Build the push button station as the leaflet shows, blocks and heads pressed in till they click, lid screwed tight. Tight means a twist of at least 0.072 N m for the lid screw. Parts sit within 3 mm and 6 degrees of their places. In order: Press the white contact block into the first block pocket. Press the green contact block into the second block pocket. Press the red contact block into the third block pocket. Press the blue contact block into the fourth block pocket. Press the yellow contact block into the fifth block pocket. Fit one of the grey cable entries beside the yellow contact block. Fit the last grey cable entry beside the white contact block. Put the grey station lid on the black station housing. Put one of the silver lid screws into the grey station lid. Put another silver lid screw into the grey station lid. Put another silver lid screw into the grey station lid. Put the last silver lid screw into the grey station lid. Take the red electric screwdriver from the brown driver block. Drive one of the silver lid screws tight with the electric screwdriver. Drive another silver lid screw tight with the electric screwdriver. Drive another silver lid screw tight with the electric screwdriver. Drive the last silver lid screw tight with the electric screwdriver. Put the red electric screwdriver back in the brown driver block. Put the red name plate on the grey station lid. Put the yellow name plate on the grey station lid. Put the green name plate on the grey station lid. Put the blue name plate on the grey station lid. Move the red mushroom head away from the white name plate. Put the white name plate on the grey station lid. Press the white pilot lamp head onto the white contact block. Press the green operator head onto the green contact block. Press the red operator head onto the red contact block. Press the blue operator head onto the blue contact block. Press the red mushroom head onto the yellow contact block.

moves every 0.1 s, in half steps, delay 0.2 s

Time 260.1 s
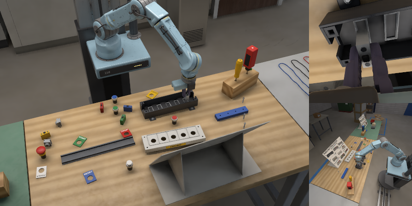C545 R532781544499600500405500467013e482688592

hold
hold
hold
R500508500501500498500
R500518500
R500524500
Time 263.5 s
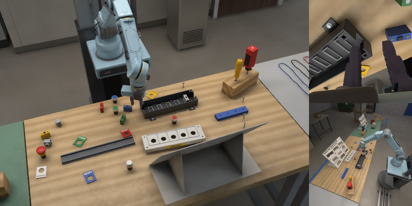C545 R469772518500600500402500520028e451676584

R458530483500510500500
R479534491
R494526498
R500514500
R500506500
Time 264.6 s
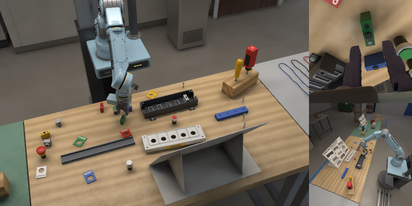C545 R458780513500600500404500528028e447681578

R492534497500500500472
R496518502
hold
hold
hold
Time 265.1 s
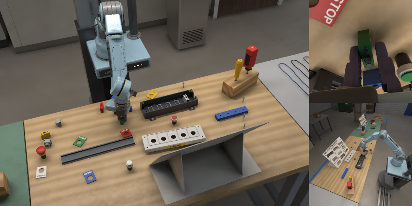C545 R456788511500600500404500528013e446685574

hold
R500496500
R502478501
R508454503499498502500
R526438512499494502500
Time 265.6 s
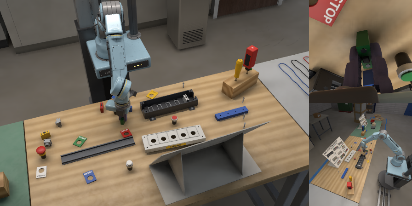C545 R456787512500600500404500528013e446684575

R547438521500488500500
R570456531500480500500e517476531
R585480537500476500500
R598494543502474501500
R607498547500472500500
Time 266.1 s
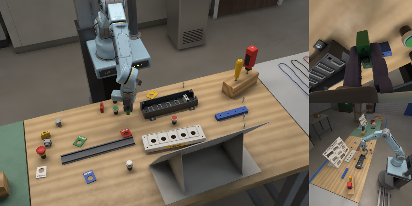C545 R469773517500600499401500517013e451677584

R612500551501470498500
R612500551501468498500
R609500548500470500500
R607500547500472500500
R594504542500474500500
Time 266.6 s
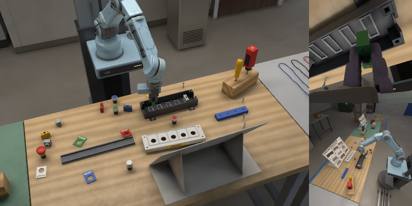C545 R498773530500600500401500489013e464678589

R577510534500478500500
R558526527500484500500
R539542518500490500500
R521544509501494498500
R508532503
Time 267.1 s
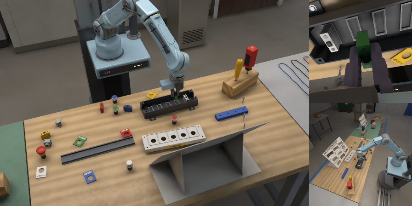C545 R520777540499600500405499469013e474683591

R500518500
R500508500
hold
hold
hold
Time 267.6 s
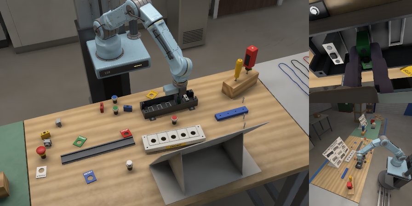C545 R521783540500600500405500468013e476685589

R500510497
R498518496502502501500
R500524497
R500520500
R500506500
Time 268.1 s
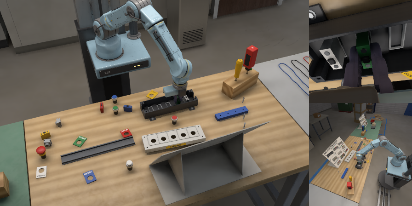C545 R521786540500600501405500469013e476687588

R500498500
R500496500
hold
hold
R500496500502500501514
R500496500502500501506
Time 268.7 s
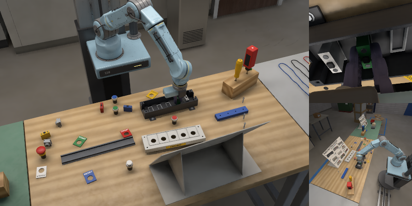C545 R521787540500600501405500468013e476687588

hold
hold
hold
R500498500
R500482500
R500458500
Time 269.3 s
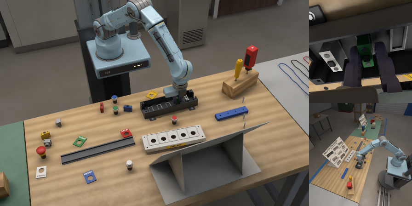C545 R521786540499600501405500469019e476687588

R487440500500502500500
R468438498
R444452497500504500509
R421472495500506500500
R399490493500506500500
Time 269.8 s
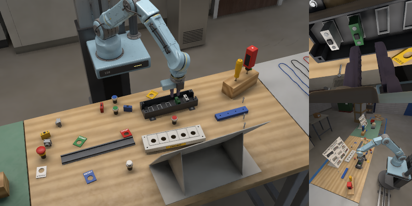C545 R515773540500600501405500470019e470679592

R379498493500506500500
R371500494500508500500
R369500493500508500500
R372500493500508500500
R368500495500508500500
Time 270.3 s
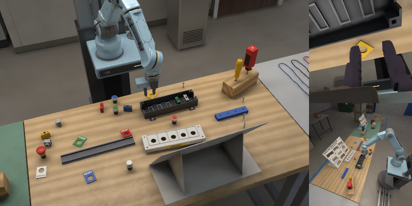C545 R483771538500600501403500477028e453669594

R371500494499508502500
R369500493499508502500
R379500493500506500500
R389500493500506500500
R409508493500506500500
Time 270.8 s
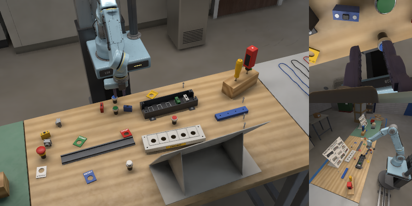C545 R447771536500600500401500484028e436665595

R431524498500504500500
R456534499
R478534499499502502500
R496526499
R500514500
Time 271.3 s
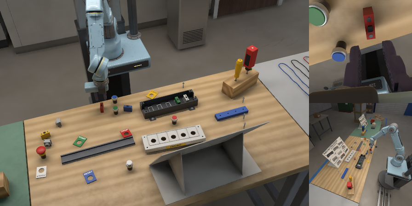C545 R431777535500600500401500487028e428666592

R500504500
R500502500
hold
hold
hold
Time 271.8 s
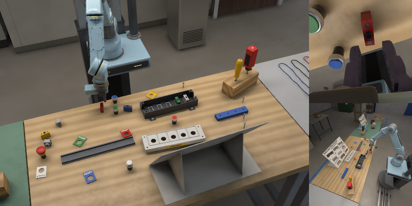C545 R431780535500600500401500487028e429668590

R500510490500504500500
R499520482501506498500
R498528486501506498500
R496528492
R495526496
R494520498500500500472
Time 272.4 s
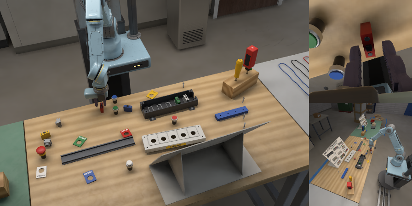C545 R430785532500600500400500491028e429671585

R496510502
hold
R500500500
hold
hold
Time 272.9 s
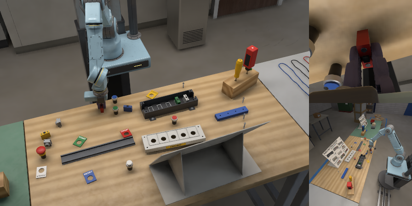C545 R430788532500600500400500491013e428673583

R500496500
R503472500
R512448501
R536434502499496502500
R563436503500494500500
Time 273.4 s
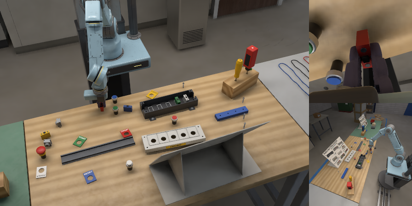C545 R431782532500600500400500491013e429670587

R588456504502492501500
R605482505502490501500
R621498507500490500500
R628500507500490500500
R635500508500488500500
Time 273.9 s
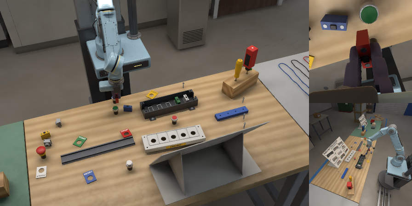C545 R455772534500600500401500484013e440667593

R632500505498488499500
R630500509498490499500
R628500507500490500500
R619502506501490498500
R599508506501492498500
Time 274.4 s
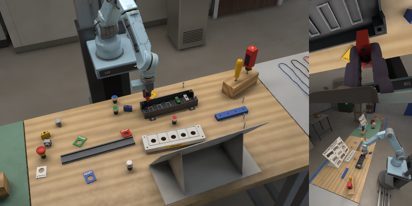C545 R492772536499600500404499473013e458673592

R575526504498494499500
R553546503498496499500
R529546502
R510536500500498500500
R500522500
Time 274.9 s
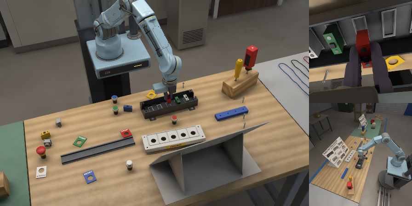C545 R511780537500600500405500469013e469681589

hold
R500502500
hold
hold
hold
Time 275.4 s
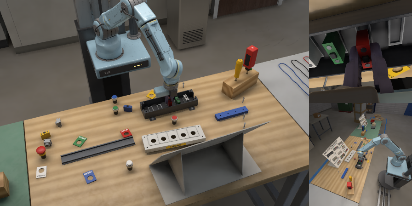C545 R511783537500600500405500468013e470683588

R497508500503500500500
R497518500
R498524499503500500500
R500520500
R500506500
R500496500
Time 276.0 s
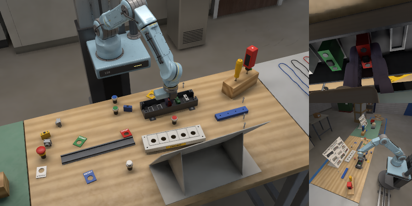C545 R510787537500600501405501468013e471685586

hold
R500494500
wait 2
R500494500502502501514
R500494500502502501506
hold
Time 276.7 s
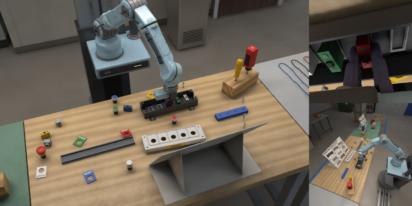C545 R510787537500600501405500468013e471685586

hold
hold
R500498500
R500486500
R500466500
R490450500500494500500
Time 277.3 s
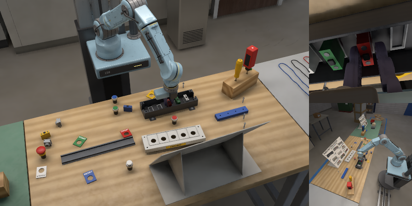C545 R511785537500600502405500469019e471684587

R474446501500484500500
R456456499500472500509
R437476497500460497500
R415494495501446498500
R395498495500436500500
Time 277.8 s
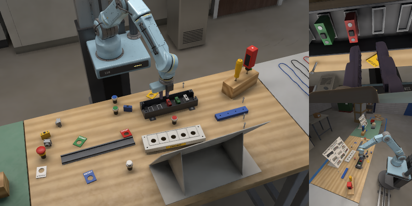C545 R501773536500600501413501450028e461676590

R385500495498428499500
R382500495498426499500e408478495
R390500496500430500500e415482495
R404500497500440500500
R422506496500450500500
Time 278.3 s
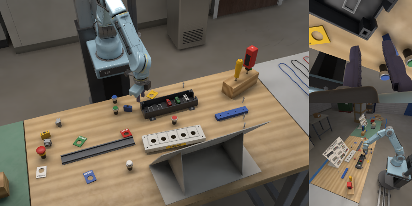C545 R474773535500600501456501410028e443671589

R441516498500464500500
R463524499500476500500
R483526499
R496522499500496500500
R498512499
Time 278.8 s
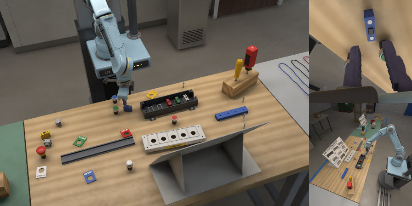C545 R457778535500600500491500400028e430670586

R500504500
hold
hold
hold
R508510493500506500500
R516520489500510500500
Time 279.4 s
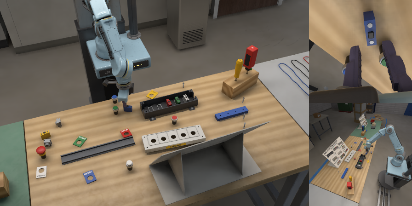C545 R457779534500600500492500400028e430671586

R513528490500508500500
R504528495
R501526496500502500500
R502522494500502500472
R500512497
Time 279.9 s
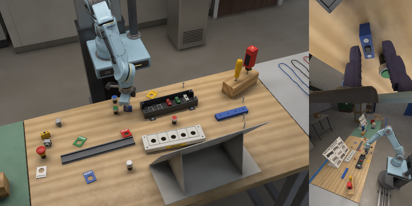C545 R459786533500600500486500401028e432675581

hold
hold
hold
hold
R500496500
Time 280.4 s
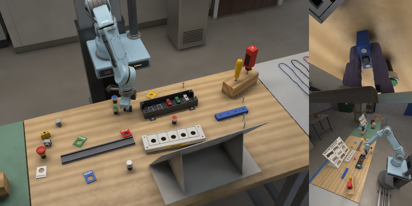C545 R460788532500600500486500401013e433676580

R503476500
R508454499500506500500
R524436501500520500500
R547434501500536500500
R572452502499554502500
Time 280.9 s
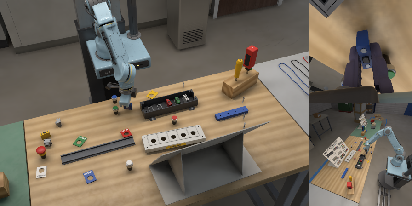C545 R461781532500600500482500402013e433672584

R586478503499568502500
R597494501500576500500
R600498504500580500500
R593504503500574500500
R579510502500562500500
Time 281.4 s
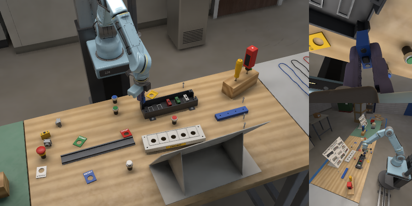C545 R483772532500600500430500429013e451672589

R557530501500546500500
R542548502498532499500
R520546500498516499500
R506530499
R500516500500500500500
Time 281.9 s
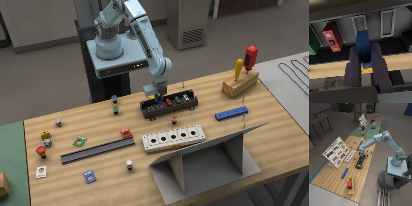C545 R500780533500600500406500467013e464679587

R500508500
R500504500
hold
hold
hold
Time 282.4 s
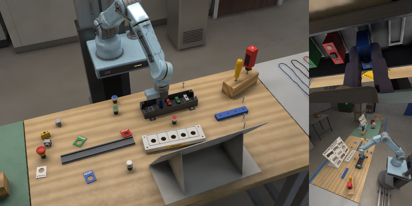C545 R500783533500600500405500468013e464681586

R498506499503500500500
R498512499504502501500
R498514499
R500512500
R500514500
R500516500
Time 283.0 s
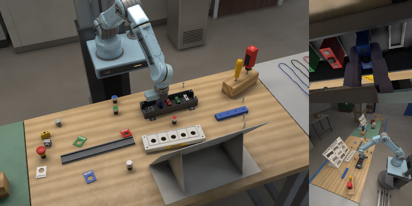C545 R500785533500600502405500469013e465683584

R500504500
R500496500
R500494500
hold
hold
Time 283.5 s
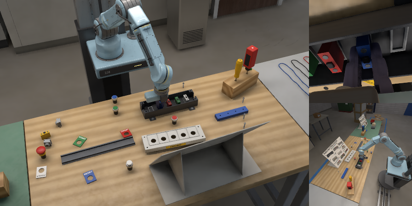C545 R500787533500600501405500469013e465683584

R500494500503500500514
R500494500503500500506
hold
hold
hold
R499498502
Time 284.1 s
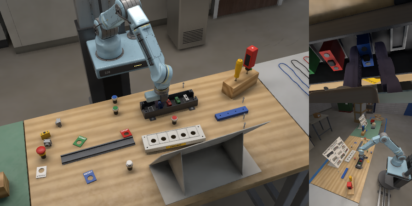C545 R500786533500600502405501469019e464683584

R500484500
R500458500
R488440496497504500500
R469436491499510502500
R446452481500518500509
R424474472500524500500
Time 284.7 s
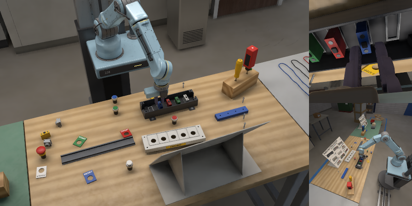C545 R498776532500600501404500471019e461677588

R403492466500530500500
R388498459500538500500
R379498457500540500500
R377500456502540501500
R374502457500542503500
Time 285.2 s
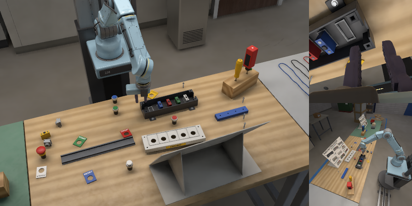C545 R473771523500600501400500499028e449674586

R376502455499540502500
R377500456499540502500
R374500457500540500500
R376500455500540500500
R377500456499540502500
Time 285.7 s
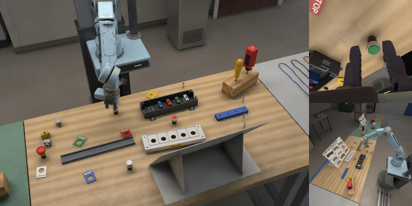C545 R439771511500600501407499537028e436677579

R377500456499542502500
R376500455497542500500
R376500455498540499500
R377500456500540500500
R382502460499538502500
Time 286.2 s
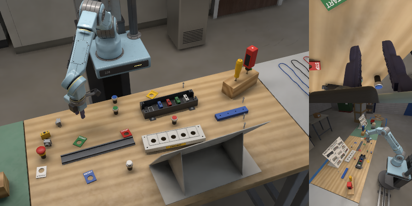C545 R405771499500600500428500569028e421687570

R394502464499534502500
R413508469500528500500
R434524474500522500500
R459534484499514502500
R480536493
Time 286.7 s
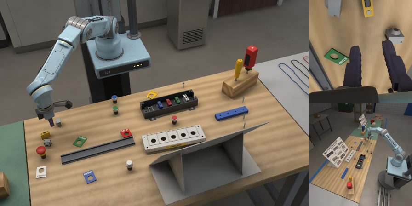C545 R376772490500600501453499588028e407703562

R494526498498502499500
R499516502
hold
R501500498
hold
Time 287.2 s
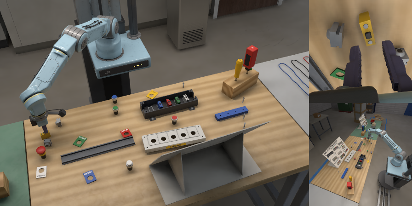C545 R372779488501600500458500591028e405707560

hold
hold
R491516498500492500500
R483534499500486500500
R486540502500490500500
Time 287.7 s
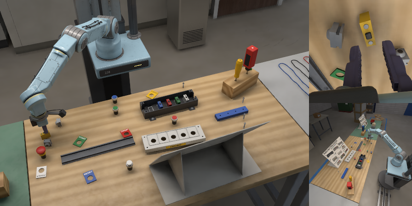C545 R372780488500600500455500590028e404708560

R496532505500496500472
R499520504
hold
hold
hold
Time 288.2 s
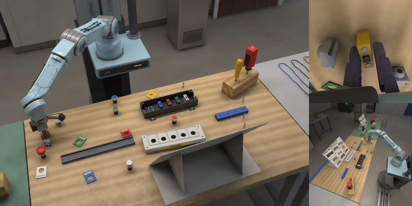C545 R370788489500600500451500587013e403711559

hold
R500494500
R500472500
R502448501
R515434507500494500500
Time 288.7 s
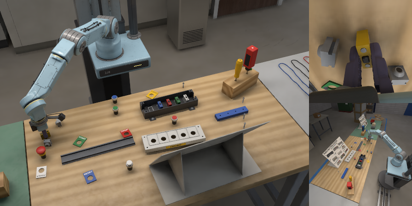C545 R370785489500600500451500587013e403710559

R533434510500488500500
R558456519500482500500
R581480527502474501500
R603494536502466501500
R620498541500460500500
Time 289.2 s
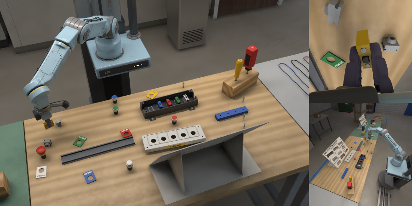C545 R382772493500600500440500580013e411696565

R627498545500458500500
R626500543500458500500
R626500543501458498500
R627498545501458498500
R626500543502458501500
